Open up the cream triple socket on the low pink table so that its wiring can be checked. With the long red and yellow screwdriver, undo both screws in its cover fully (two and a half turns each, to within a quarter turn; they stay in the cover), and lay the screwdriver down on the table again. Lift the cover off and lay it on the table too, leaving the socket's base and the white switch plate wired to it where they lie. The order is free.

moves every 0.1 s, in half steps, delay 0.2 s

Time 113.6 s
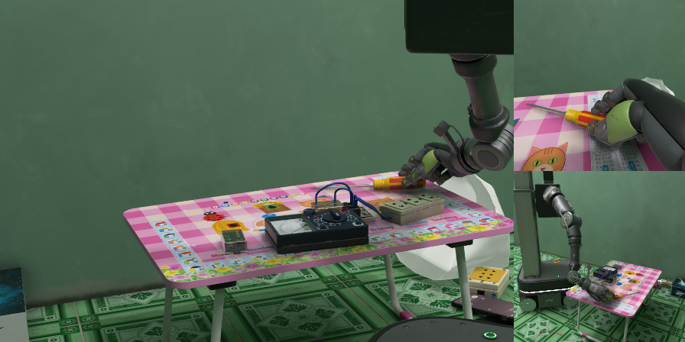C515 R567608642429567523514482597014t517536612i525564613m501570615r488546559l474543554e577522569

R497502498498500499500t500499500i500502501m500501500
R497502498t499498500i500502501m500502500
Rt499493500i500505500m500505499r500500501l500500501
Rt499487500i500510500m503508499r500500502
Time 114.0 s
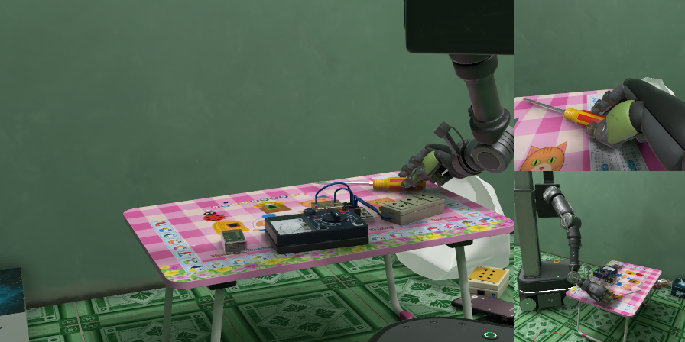C515 R568609642429567523514482597019t518534613i526567613m501573616r488546559l474543554e577522569

Rt499490500i500511500m504504499l500500501
Ri500509501m504501500r500500503l500501503
Ri500502501m503499500r500500503l500501503
Ri500498500m502499500l500501503
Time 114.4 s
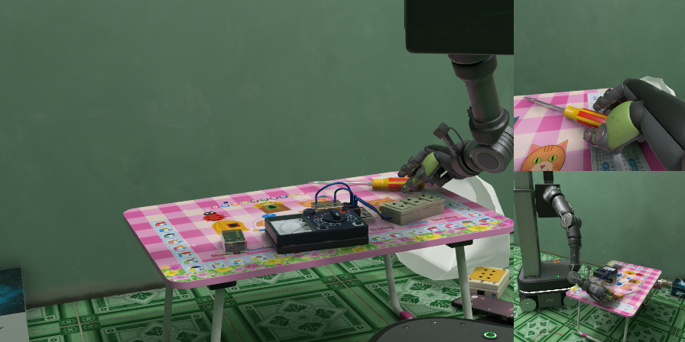C515 R567609642429567522514482597038t517524613i526577614m504579614r488546561l474543555e577522569

hold
Rt500500501
hold
R500496500
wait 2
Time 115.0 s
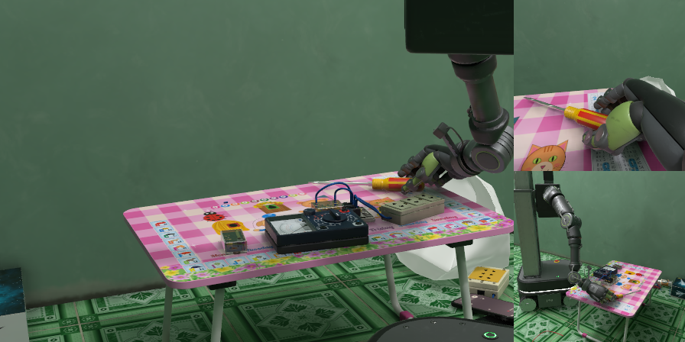C515 R567609642429567522514482597039t517522614i526577614m507578614r488546563l474544558e577522569

hold
R497498500503512500500t500503500m500497500
R496500502503522500500
R494502501500518500500
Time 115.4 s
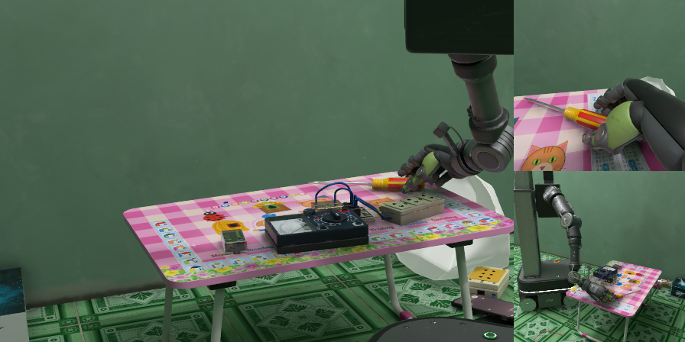C515 R567609642430567525517482597038t517523614i526577614m507577614r488546563l474544558e577521570

R497502500500508500500
hold
Ri500503500
Rt500505499i500502500m500498499
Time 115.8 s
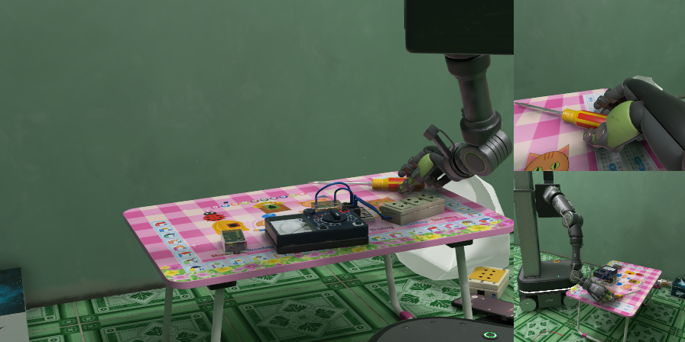C515 R567609643432567531525481595035t517526614i526578614m507575614r488546563l474544558e575520571

Rt499500500m501500500
Ri500498500
Rt500498500m500501500
R500500497
R500502497
R498504499i500499500
R500504500
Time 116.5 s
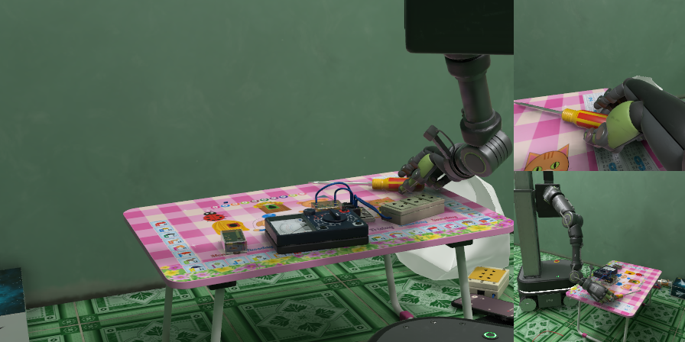C515 R567610643432567531525481595034t516526613i526577614m507575614r488546563l474544558e575520571

hold
R498502499i500499500
R498502499
Rt499502499i500503500m500499500
R500498500t499510497i500499500m500495499r500500499l500500499
Rt500518495i499495500m500492498r500500498l500500498
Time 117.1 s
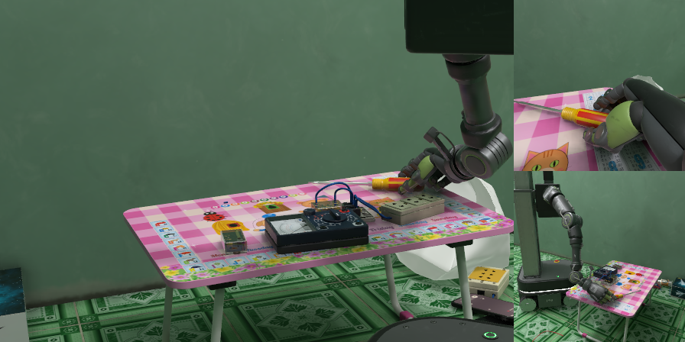C515 R567610643432567531525481595033t518527613i526577614m507575614r488546563l474544558e575521570

Rt501517495i499492500m500492498r500500498l501500498
Rt501514496i499493500m500492498r500500498l501500498
Rt501513496i500494500m499489498r500500498l501500498
R498498499t501514495i500493499m499488497r500500498l500500498
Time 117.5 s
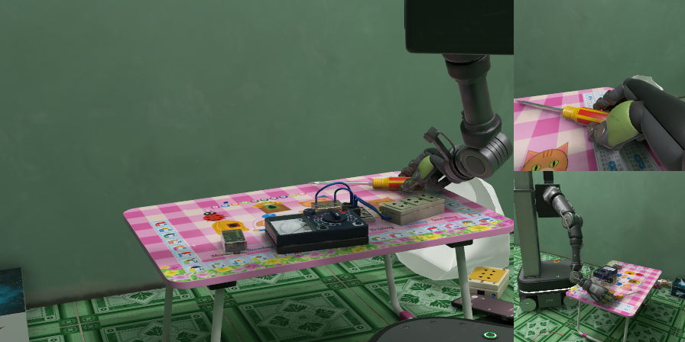C515 R567610643432567531525481595021t517535611i525573614m507572614r488546561l475544556e575521570

Rt499488502i501503500m500503500r500499502l499500502
Rt500505499i500496500m500497499r500500503
R498500499t502518494i499492499m500493498r500501500l500500501
Rt503527489i499487498m500487496r500500498l500500498
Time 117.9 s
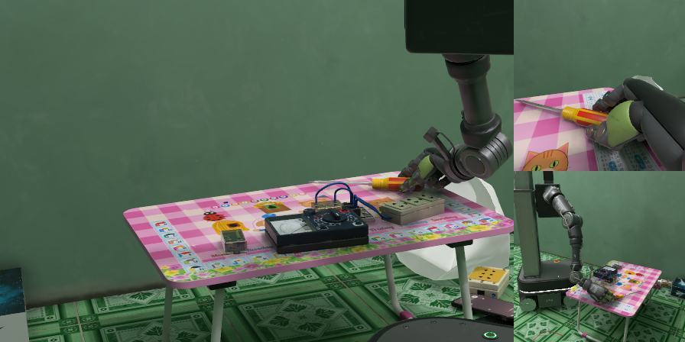C515 R567610643432567531525481595024t517531613i525571614m506572614r488546562l474544556e575521570

Ri499487497l501500498
Rt503525489i499485497m499486496r500500498l501500498
Rt504527487i498484496m499485495r500500498l501500498
Rt505529485i498483496m499484494r500500498l500500498
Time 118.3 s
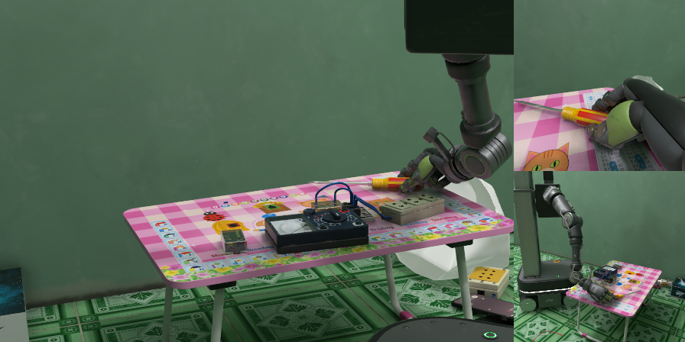C515 R567610643432567531525481595020t516534612i526569614m506570614r488546559l475544554e575521570

Rt505532483i498482496m500483494r500500498l500500498
Rt506533482i498481495m499482493r500500498
hold
Rm499482493r500501498l500501499
hold
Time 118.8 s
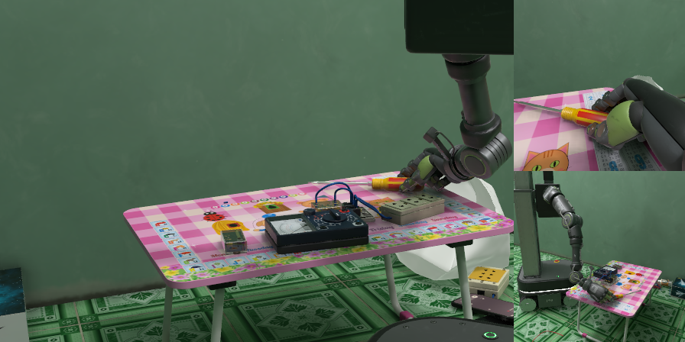C515 R567610643432567531525481595019t516534612i526569614m506570614r488546557l475544552e575521570

hold
Rt507533482l501498502
hold
hold
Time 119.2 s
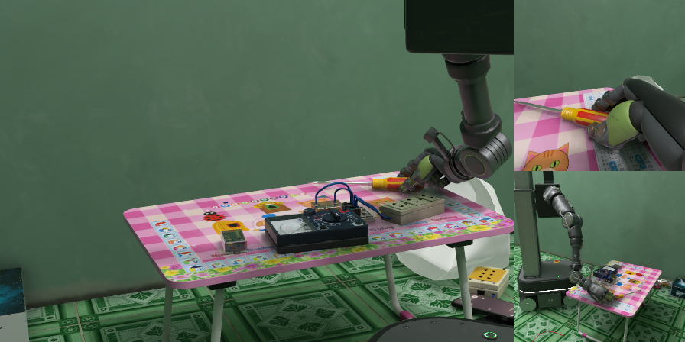C515 R567610643432567531525481595019t516534612i526569614m507570614r488547556l475545551e575521570

hold
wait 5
R498496499
R498486499e500490497
R498472499e500478497
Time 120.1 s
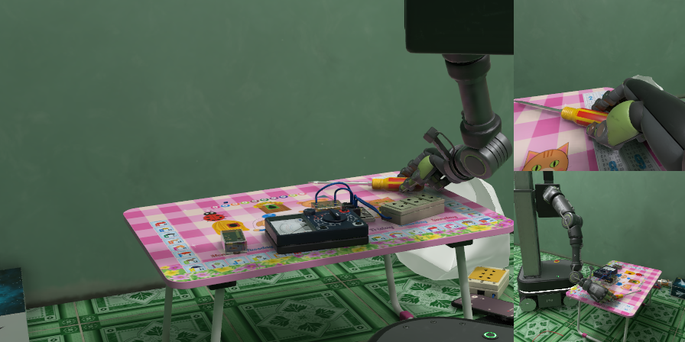C515 R567610643432567531525481595019t517534612i527569614m507570614r488547556l476543553e575521570

R500456500e500462497
R501446498e501448506
R500438500e501438508
R498440499e501442506
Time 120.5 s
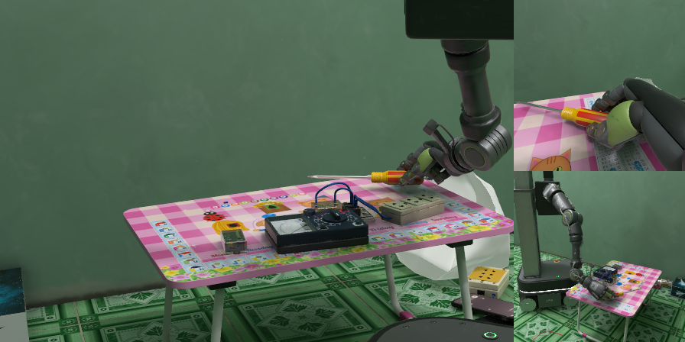C515 R567604643432567531525481595019t517534612i527569614m507570614r488547556l476543553e575513570

R498448499e500452500
R501452498e501456498
R500452500e501458498
R500450500e500456500
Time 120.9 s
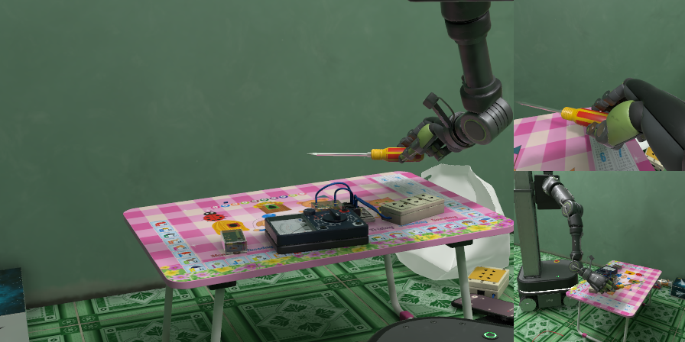C515 R566593643432567531525481595019t517534612i527569614m507570614r488547556l476543553e575502571

R498450499e500456500
R500454497e500458497
R501452498e501458498
R501454498e500460497
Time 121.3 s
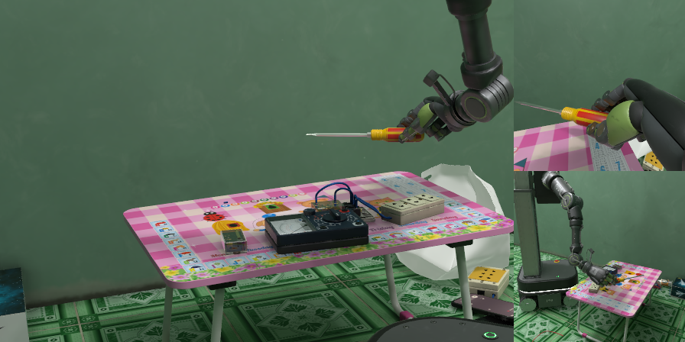C515 R566583643432567531525481595019t517534612i527569614m507570614r488547556l476543553e575493571

R498460499e500468493
R498474499e500482490
hold
hold
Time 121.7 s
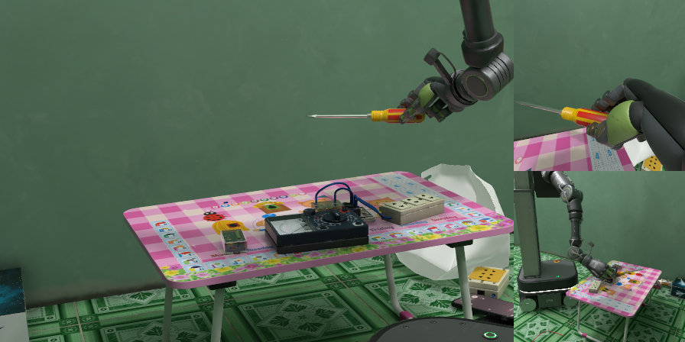C515 R567575643432567531525481595019t517534612i527569614m507570614r488547556l476543553e575486570

hold
hold
hold
R494486501506502489500
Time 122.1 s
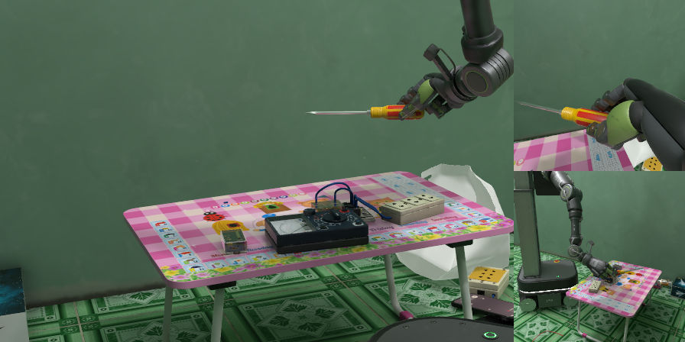C515 R567575643432567531525481595019t517534612i527569614m507570614r488547556l476543553e575486570

R489476504511504476500
R481464508514506461500
R477460508515508449500
R476458502513508442500
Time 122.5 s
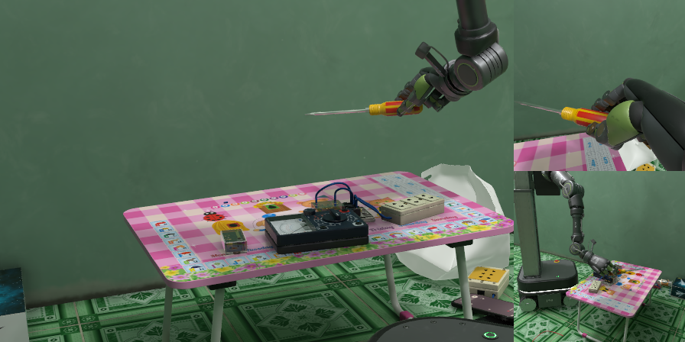C515 R565571644444575537524472593019t517534612i527569614m507570614r488547556l476543553e573478574

R479458494510508440500
R484458485505508439500
R487458478500508440500
R491456468494508438500
